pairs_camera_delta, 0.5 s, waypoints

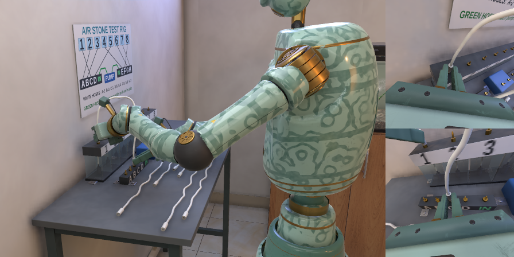R -192 109 1252, -87 46 15, 2 -28 96, 10. L -305 29 1188, -61 27 75, 73 -19 66, 10. Base. Camera 1304, 0 -96 -28

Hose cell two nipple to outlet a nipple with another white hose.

R: position x=+0 y=+1 z=+1 rotation rx=+0.1 ry=+0.4 rz=-1.3 grip=+12 | L: position x=+1 y=+1 z=+0 rotation rx=-0.8 ry=+0.4 rz=-0.9 grip=+12 | base forward=+0 left=+0 turn_left=+0.0
